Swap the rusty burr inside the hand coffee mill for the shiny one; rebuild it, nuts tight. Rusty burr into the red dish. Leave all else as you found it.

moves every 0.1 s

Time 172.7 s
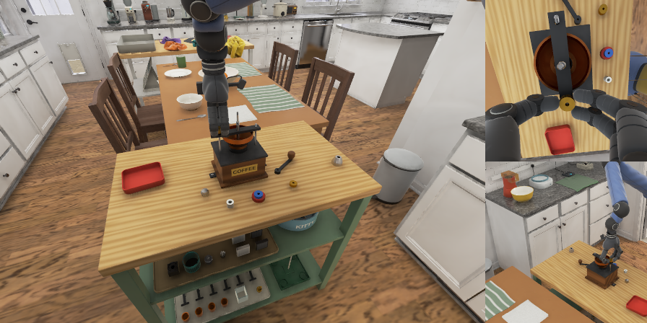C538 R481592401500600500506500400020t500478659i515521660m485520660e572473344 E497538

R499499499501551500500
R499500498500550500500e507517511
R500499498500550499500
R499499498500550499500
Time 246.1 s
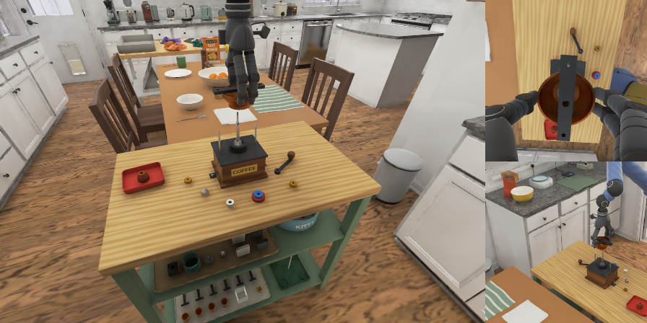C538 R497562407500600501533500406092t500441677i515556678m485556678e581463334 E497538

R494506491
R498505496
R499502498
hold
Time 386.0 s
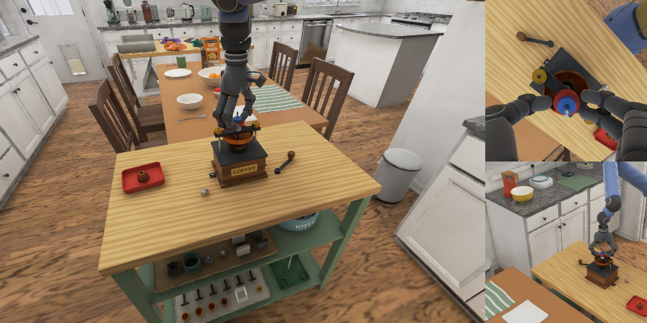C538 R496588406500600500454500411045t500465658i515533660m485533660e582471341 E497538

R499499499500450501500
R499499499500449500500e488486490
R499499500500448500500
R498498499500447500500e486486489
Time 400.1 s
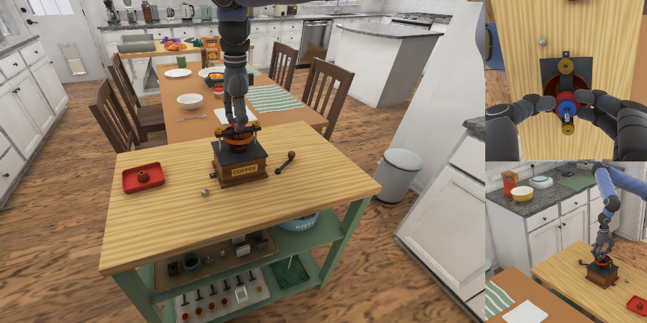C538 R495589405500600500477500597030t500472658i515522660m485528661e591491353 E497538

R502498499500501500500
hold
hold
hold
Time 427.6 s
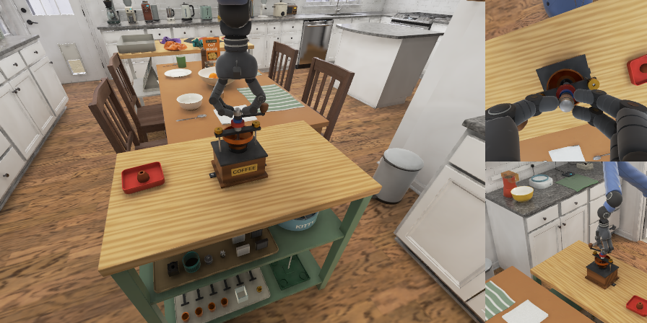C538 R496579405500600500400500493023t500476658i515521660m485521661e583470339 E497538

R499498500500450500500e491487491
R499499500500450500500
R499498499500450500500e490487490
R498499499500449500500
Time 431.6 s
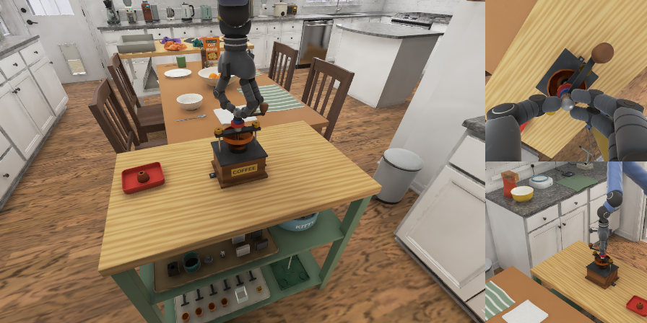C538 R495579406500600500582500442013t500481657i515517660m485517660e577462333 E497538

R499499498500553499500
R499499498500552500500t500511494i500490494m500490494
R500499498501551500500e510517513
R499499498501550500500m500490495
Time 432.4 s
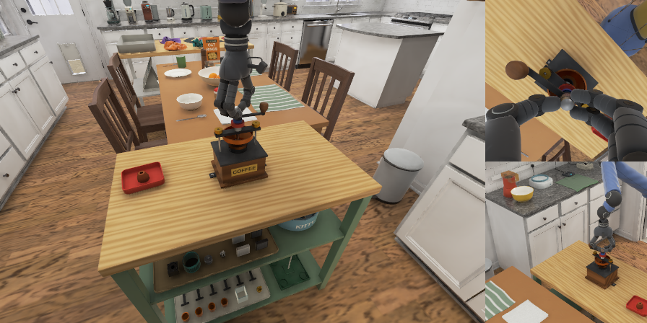C538 R496579406500600500439500421013t500481658i515516660m485517660e585474343 E497538

R499499497500550500500e505514510
R499500497501550500500
R498500497501550499500
R498500497500549500500e502513509
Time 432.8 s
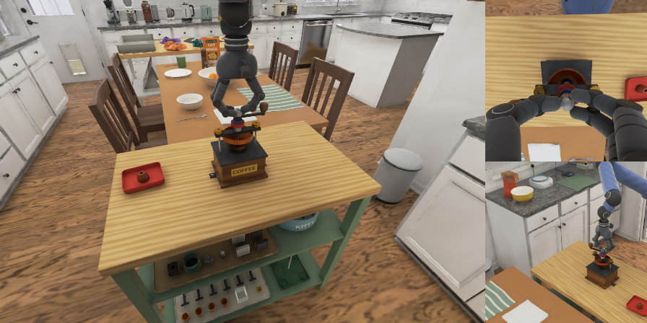C538 R496579405500600500401500484013t500481658i515516660m485517660e588480346 E497538

R498500497500548500500
R498500497500547500500e500507505
R498500498500545500500e496498499
R498500498500546499500
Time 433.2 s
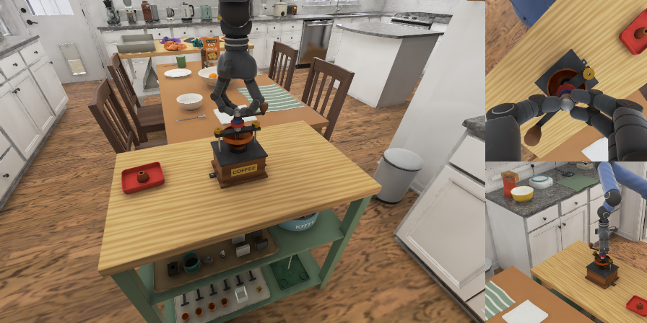C538 R496579405500600500414500551013t500481658i515516660m485517660e589481347 E497538

R498499498500548499500e499508506
R497500498500548500500e500504503
R497500498500546500500
R498500498500539500500e500507505
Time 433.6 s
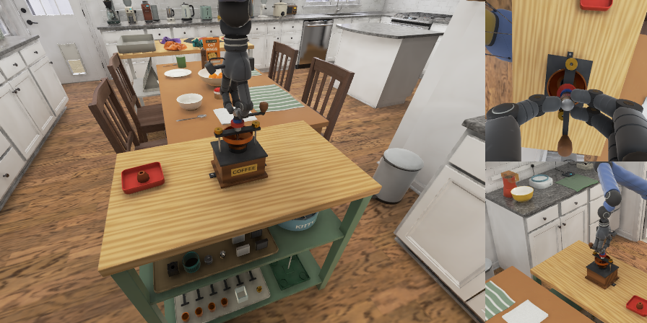C538 R496579405500600500466500594013t500481657i515516660m485517660e589483348 E497538

R498500498500522500500
hold
hold
R498500498500498500500t500509496i500492496m500491495e497498500
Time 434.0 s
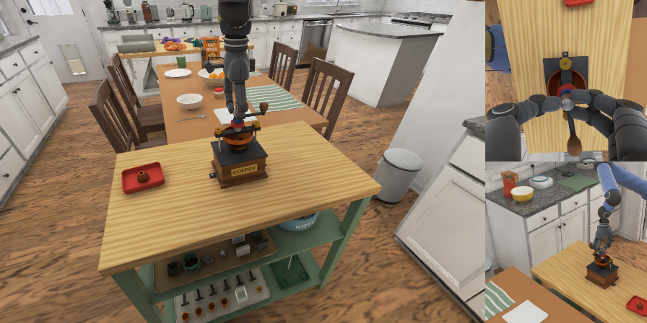C538 R496579405500600500478500598013t500481657i515516660m485517660e589484349 E497538

R498500498500496500500t500504498i500496498m500496498e495494497
R498500498500494500500t500499500i500501500m500501500e494492496
R498500498500493500500t500498500i500502500m500502500
R498499499500490500500t500497500i500503500m500503500
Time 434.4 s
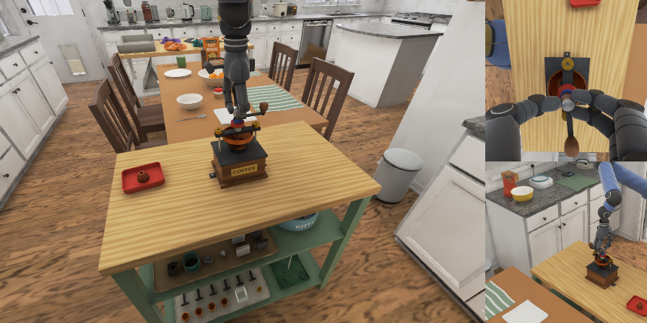C538 R496579405500600500470499595017t500479658i515518660m485519660e588481347 E497538

R499499499500484500500t500497500
R499499499500470499500m500502500
R500499499500457500500i500502500
R499499499500451500500
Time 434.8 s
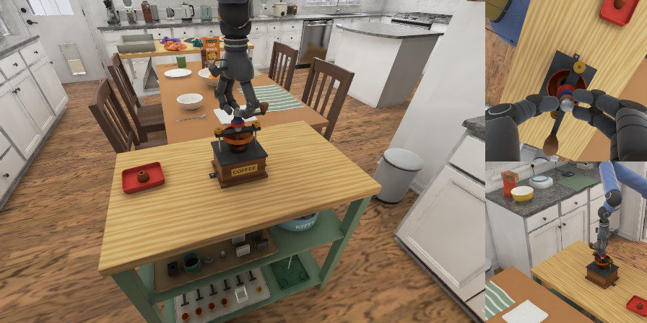C538 R496579405500600500428500570021t500477658i515521660m485521660e588479346 E497538

R500499499500450500500t500500501e494489494
R499498500500450500500
R499497500500450500500e493488492
R500499500500450500500
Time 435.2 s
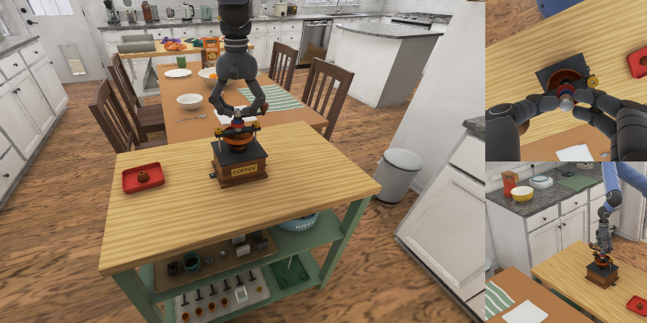C538 R496579405500600500400500502022t500477658i515521660m485522660e585474342 E497538

R499499499500450500500e492488492
R499499499500450500500
R499498500500450500500e490487491
R499499500500450500500
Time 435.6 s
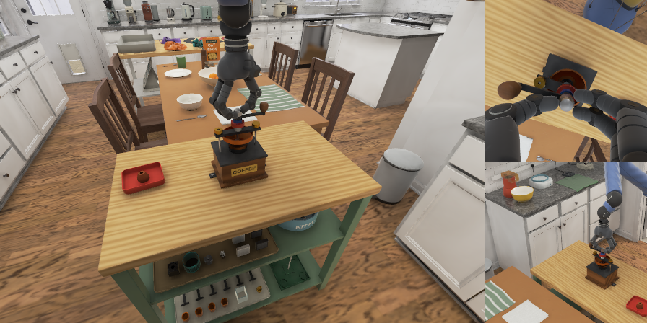C538 R496580405500600500425500434022t500477659i515521660m485522660e582468338 E497538

R498498500500449500500e489487490
R498498499500448500500
R498498499500448500500e488486489
R499499499500448500500
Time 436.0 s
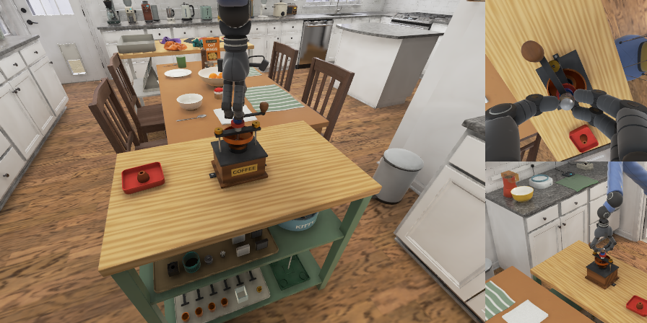C538 R496579406500600500493500400022t500477659i515521660m485522660e577461333 E497538

R499499498500448500500e487486488
R499499499500448501500
R499498499500448501500
R498498499500448500500e483487487
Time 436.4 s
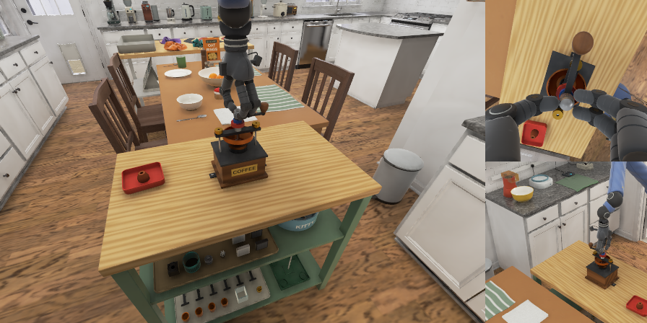C538 R496580406500600500557500418022t500477659i515521660m485522660e571455328 E497538

R498498499500447500500
R498498498500446500500
R499499498500445501500e482488486
R500499498500445501500
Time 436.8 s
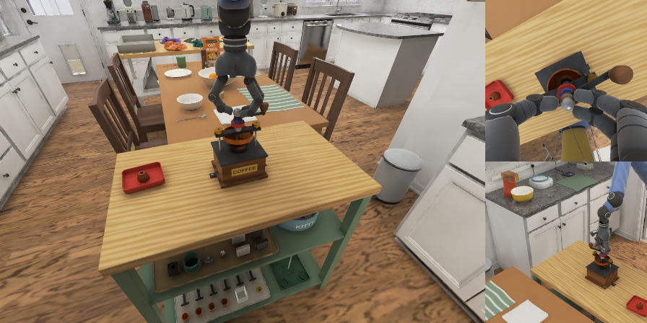C538 R495579405500600500600500495022t500477659i515521660m485522660e563449321 E497538

R500498498500447500500
R499498498500450500500e491497496
R499498499500452500500e500501502
R500500499500453501500e502502504
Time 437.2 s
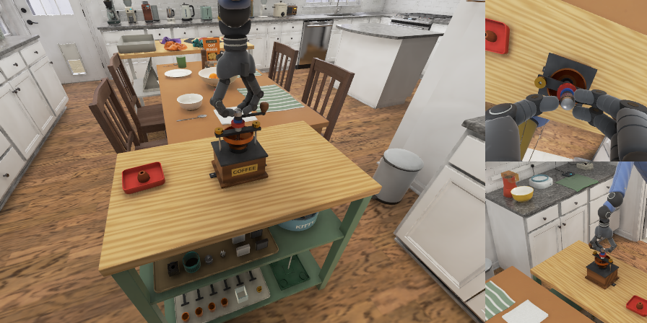C538 R496579405500600500577500564022t500477659i515521660m485522660e558446317 E497538

R499500499500456500500e501502503
R499498498500472500500
R499498498500490500500
R499498499
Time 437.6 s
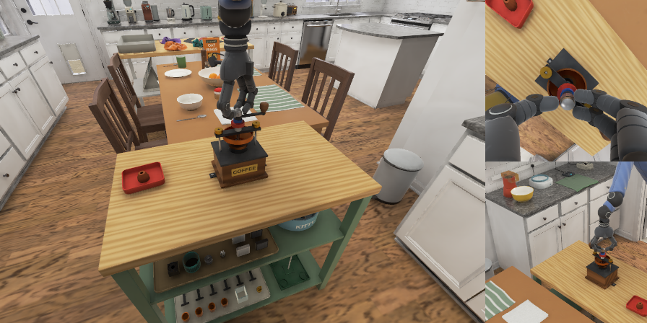C538 R496579405500600500551500586022t500477659i515521660m485522660e559446317 E497538

hold
Rt500504500i500496500m500496500
R499499499500501500500t500505500i500495500m500495500e503504506
R499499499500503500500t500505500i500495500m500495500e507506509
R499499499500505500500t500499500i500500499m500499500e509508510
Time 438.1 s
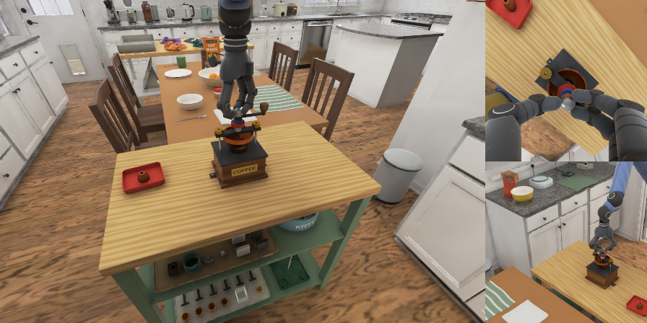C538 R496579405500600500553500585015t500480659i515518660m485518661e560447318 E497538

R499499499500506500500t500505497i500496498m500495497e510509510
R499499499500510500500t500512493i500491495m500490494e512510512
R499499499500516499500t500516490i500487493m500486492
R499499499500530499500m500487493
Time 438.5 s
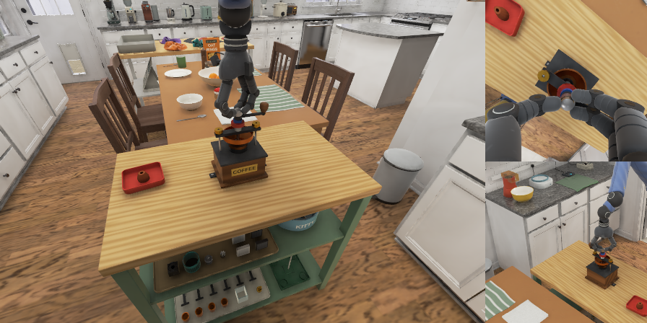C538 R495579405500600500566500575014t500481658i515517660m485517660e564450321 E497538

R498499499501544500500t500515491i500486493m500486493
R499499499501551500500t500515492i500486494m500487493
R499499499500553500500t500514493i500487494
R499499499500553500500t500513493i500488494m500488494
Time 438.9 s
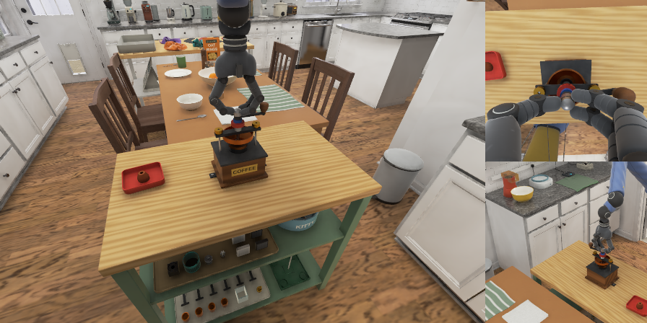C538 R495579405500600501599500514013t500482658i515517660m485517660e571455327 E497538

R499500499500552500500t500512493i500489494m500489494
R499500499500552500500t500511494i500489495
R499500499500552500500i500490495m500490495e512518516
R499500499500552500500
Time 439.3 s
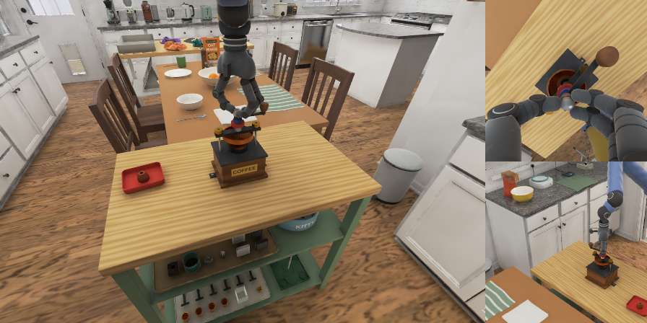C538 R495579406500600500580500440013t500481658i515517660m485517660e577462334 E497538

R499500498500552500500t500510494
R499500498500552500500t500510495m500491495e510517513
R499500498500551500500
R499500498500550500500
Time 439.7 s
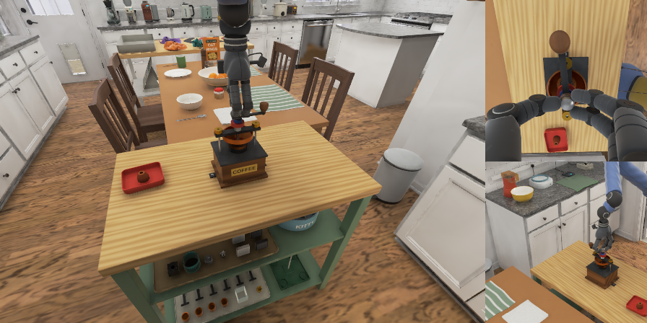C538 R496579406500600500516500401013t500481658i515517660m485517660e582468339 E497538

R499500498500550500500e508516512
R499500498500550500500
R499500497501549499500
R499500497501549499500e505515510
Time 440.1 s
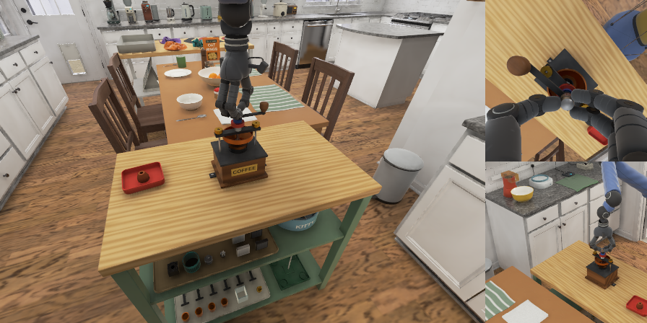C538 R496579406500600500453500412013t500481658i515517660m485517660e586475343 E497538

R499500497500550500500
R499500497500550500500e505514510
R498500497500550500500
R498500497500550499500
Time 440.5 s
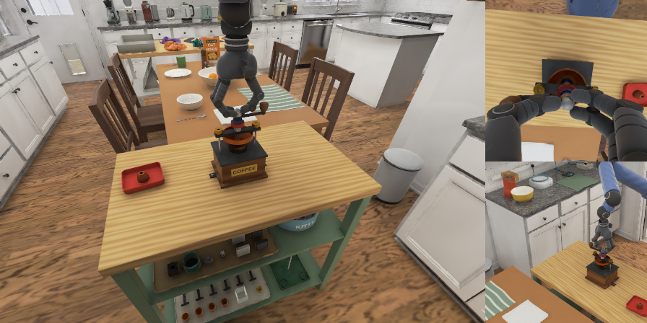C538 R496579405500600500403500476013t500481658i515517660m485517660e588480346 E497538

R498500497500549499500e502513508
R498500497500546499500e499504503
R498500497501544499500e497497498
R498500497501546499500e498501501
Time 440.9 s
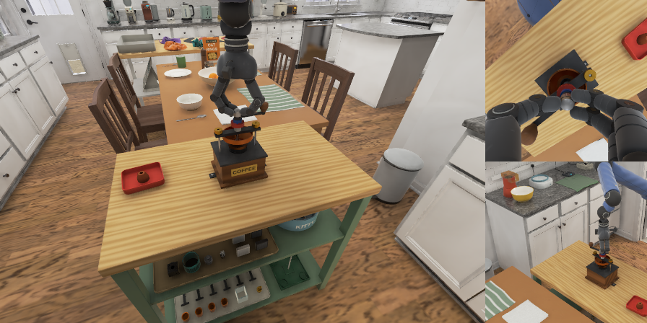C538 R496579405500600500410500544013t500481658i515517660m485517660e588482347 E497538

R497500497500549500500e501507505
R497500498500548500500e500505504
R497500498500545500500
R497500498500537499500e500507504
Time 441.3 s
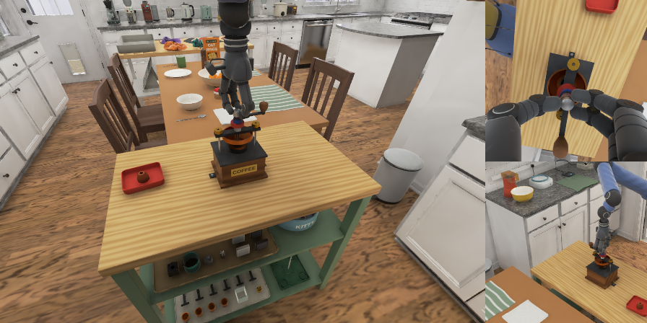C538 R496579405500600500460500592013t500481658i515517660m485517660e589484349 E497538

R498500498500521500500
hold
hold
R498500498500497499500t500509496i500491496m500491496e496497499
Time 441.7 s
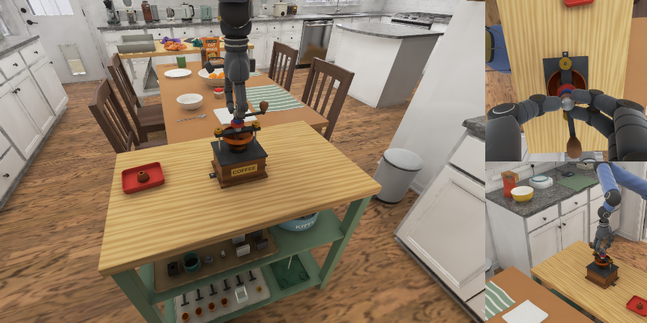C538 R496579405500600500478500598013t500481658i515517660m485517660e590485349 E497538

R498500498500496499500t500504498i500496498m500496498e494492496
R498500498500495500500t500499500i500501500m500501500e495491495
R498500498500493500500t500498500i500502500m500502500e496493496
R498500499500489500500t500497500i500503500m500503500e498501501
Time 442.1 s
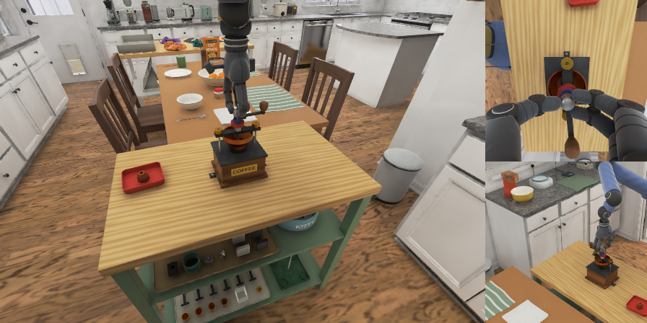C538 R496579405500600500472500596016t500480658i515518660m485518660e588481347 E497538

R498499499500484500500t500497500i500503500m500503500
R499499499499470500500
R499498499500457500500
R499499499500452500500e495489494
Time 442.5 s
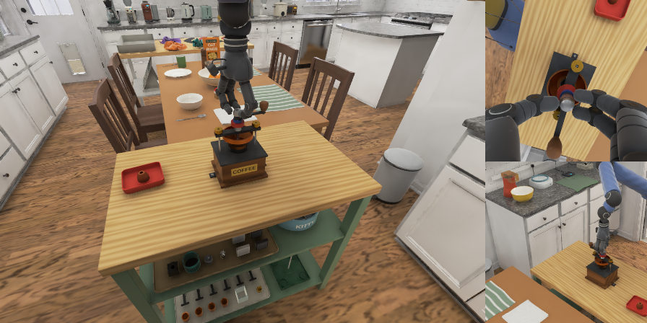C538 R496579405500600500435500576021t500477658i515521660m485521660e588479346 E497538

R500499499500450500500
R500498499500450500500
R500499500500450500500e494489492
R499499500500450500500
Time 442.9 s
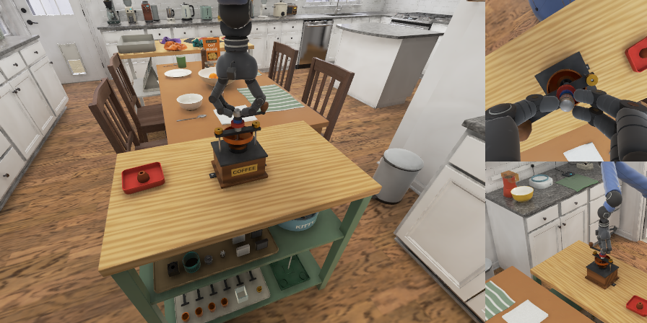C538 R496580405500600500401500512022t500477658i515521660m485521660e585474342 E497538

R499498499500451500500e492487491
R499498499500451500500
R499498500500450500500e491487492
R499499500500449500500
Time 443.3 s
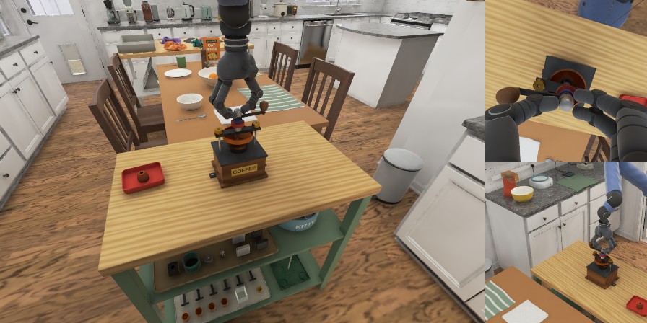C538 R496580405500600500419500442022t500477658i515521660m485521660e582468338 E497538

R498499500500449500500e490487490
R498499499500448500500
R498498499500448500500e488487489
R499498499500448501500
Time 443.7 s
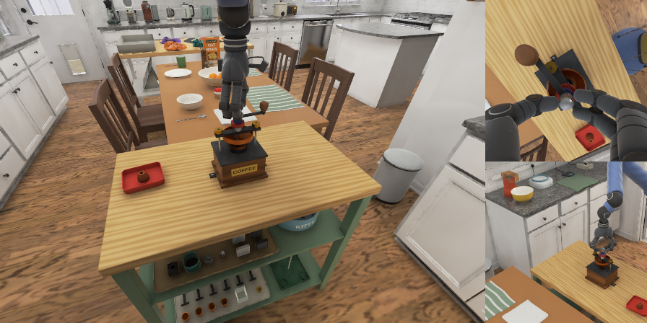C538 R496580406500600500473500404022t500477658i515521660m485521660e577461333 E497538

R499498499500448501500e487486488
R499499499500448500500
R498498499500448500500
R498499498500448500500
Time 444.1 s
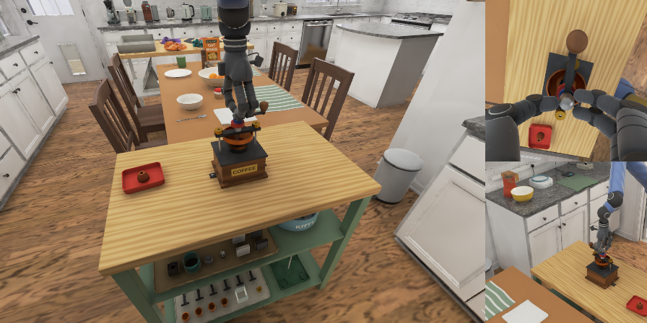C538 R495580406500600500557499418022t500477658i515521660m485521660e570455327 E497538

R499498499500448501500e484488487
R499499498500448501500
R499498498500448500500
R499499498500449500500
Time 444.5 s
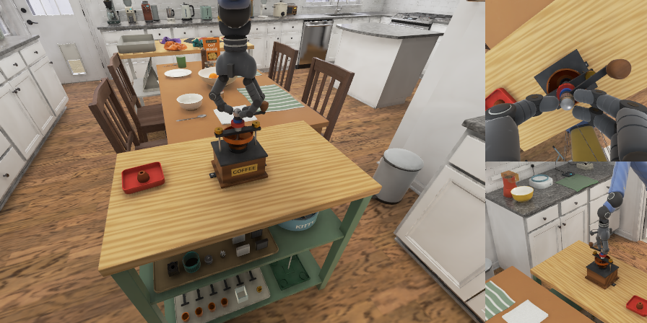C538 R495580405500600500598500481022t500477658i515521660m485521660e563449321 E497538

R499498499500451501500
R499499498500452501500e489494493
R499498498500453500500e494498498
R499498499500457500500e499501502
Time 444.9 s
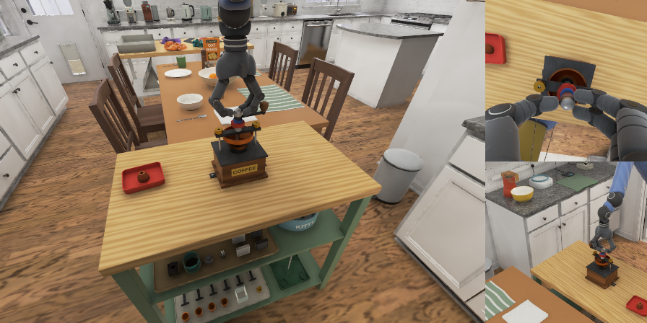C538 R495580405500600500586500551022t500477658i515521660m485521660e558446317 E497538

R499499499500474500500
hold
hold
Rt500502501i500499500m500499500
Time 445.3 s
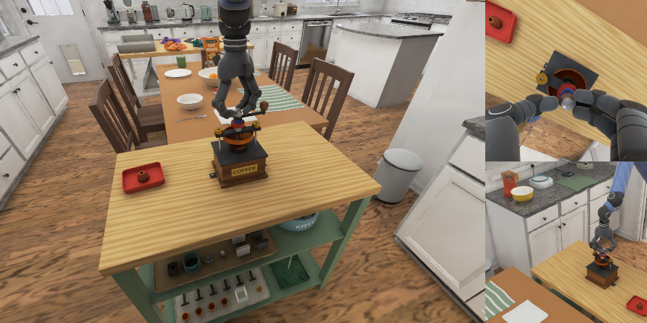C538 R495580405500600500572500570022t500477658i515521660m485521660e558446317 E497538

Rt500506501i500495500m500495500
Rt500506500
Ri500495500m500495500
Rt500501498i500499499m500498499
Rt500504496i500496497m500496497
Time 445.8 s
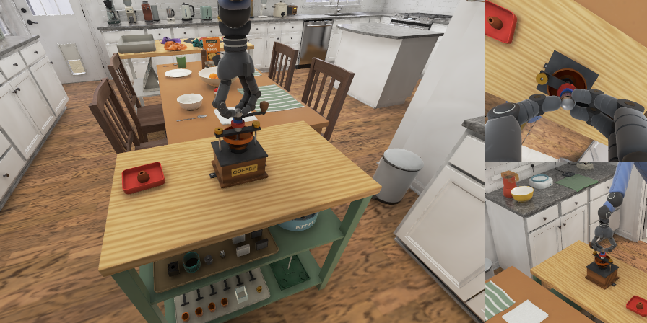C538 R495580405500600500572500569015t500480659i515518660m485518661e558446317 E497538

Rt500508495i500493496m500493496
R499499499500506500500t500509495m500493496e510507510
R499499499500516500500i500492497e522515519
R499499500500530500500t500508496i500491496m500492496e526519522
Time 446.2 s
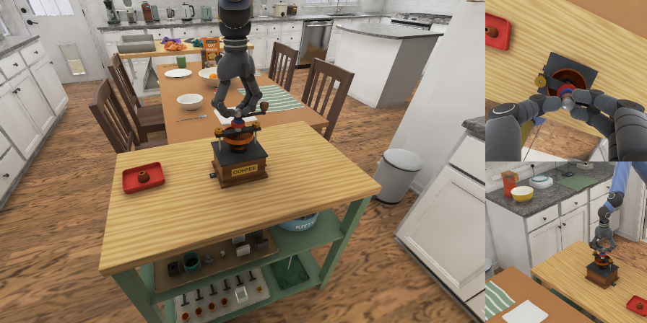C538 R496580405500600500582500557014t500481658i515518660m485517660e563448320 E497538

R499499500500543500500
R499499499500550500500i500492496
R499499499500552500500
R499499499500553499500
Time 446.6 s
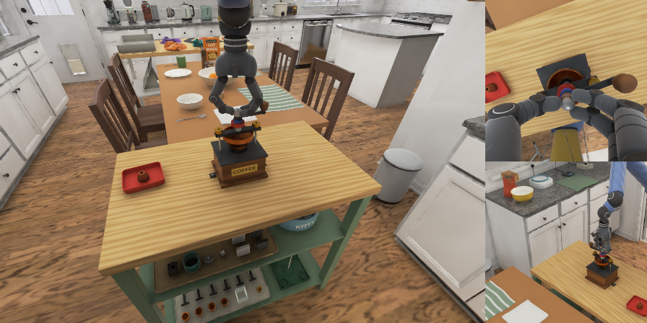C538 R495579405500600500599500487013t500481658i515518660m485517660e571455327 E497538

R499499499500553499500e512516516
R499499499500552500500
R500499499500552500500
R500499499500552500500e512517515
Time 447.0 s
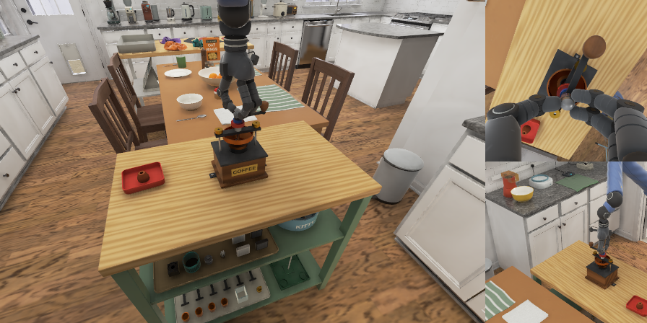C538 R496580406500600500561500421013t500481658i515517660m485517660e577462333 E497538

R500499498501552500500
R500499498501552499500
R500499498500551500500e508517513
R499499498500549500500
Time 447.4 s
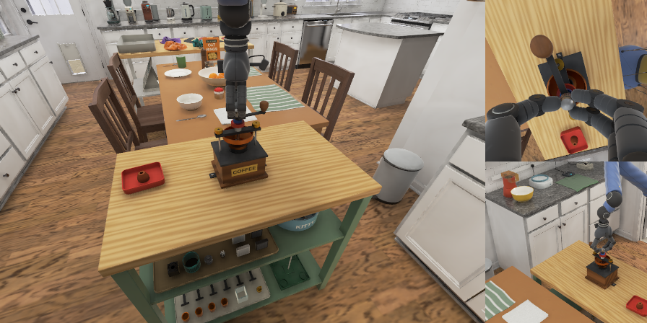C538 R496580406500600500489500401013t500481658i515517660m485516660e582468338 E497538

R499499498500549500500
R499499497500550500500e507515512
R499499497500550499500
R499499497500550499500
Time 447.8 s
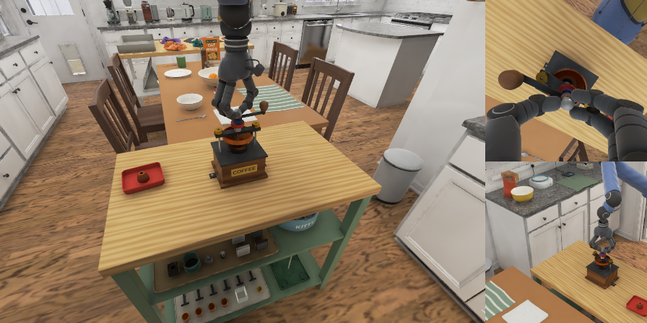C538 R496580406500600500425500434013t500481658i515517660m485516660e585474342 E497538

R499499497501550500500e506515509
R499499497501549500500
R498499497500550499500
R498499497500550499500e502513509
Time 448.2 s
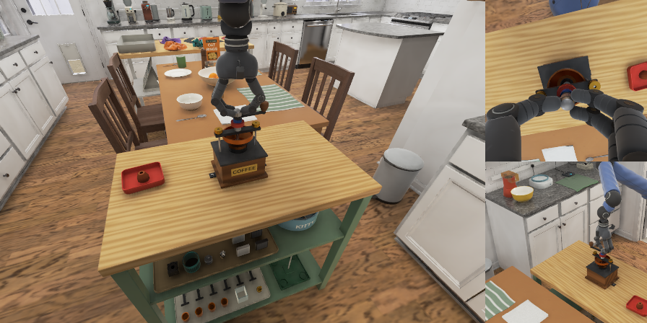C538 R496579405500600500400500503014t500481658i515517660m485517660e588480346 E497538

R497499497500549500500
R498499497500549500500e503512508
R498500499500547500500e498501501
R498500499500546499500e496497499
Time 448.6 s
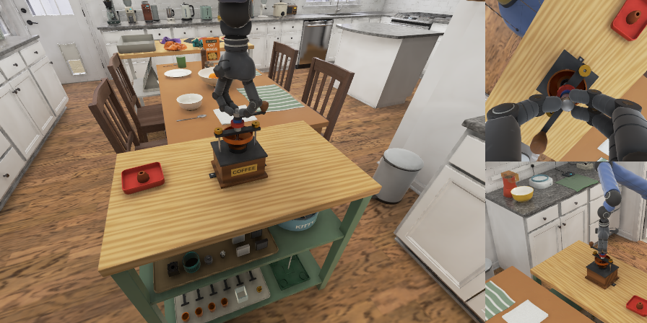C538 R496579405500600500421500561013t500481657i515514659m485519661e589482348 E497538

R498500499501546499500
R498501500500548500500t500507497i500498499m500488494e502511507
R499501500500538500500
R500501500500520500500t500508498i500501502m500486494
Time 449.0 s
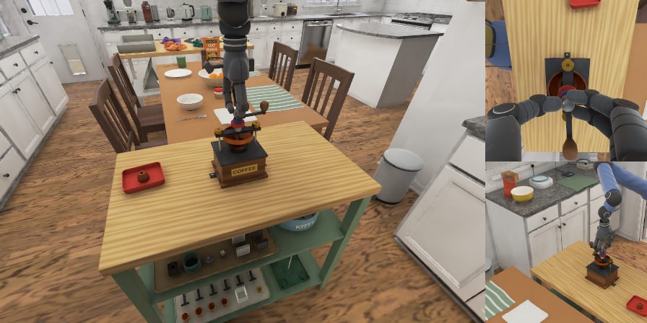C538 R495579405500600500473500596010t500482657i515510656m485521661e589484349 E497538

hold
hold
Ri500503502m500485492
Rt500504498i500501501m500492496
R500501500t500499500i500500499m500499500e497496498
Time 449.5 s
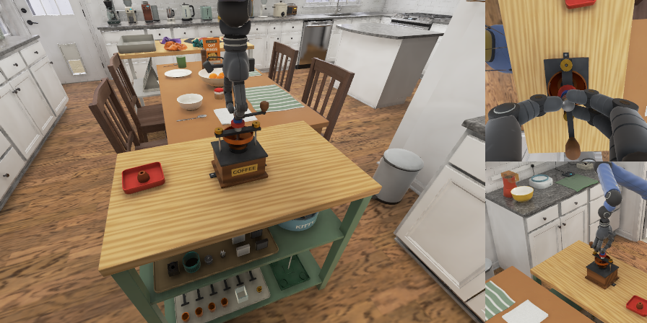C538 R495579405500600500478500597010t500483658i515510656m485521662e589485349 E497538

Rt500498500i500502500m500501500e496491495
R500499500t500497500i500503500m500503500
R501496500t500496500i500505501m500505500e496491495
R501491500t500492500i500514502m500508499e495486492
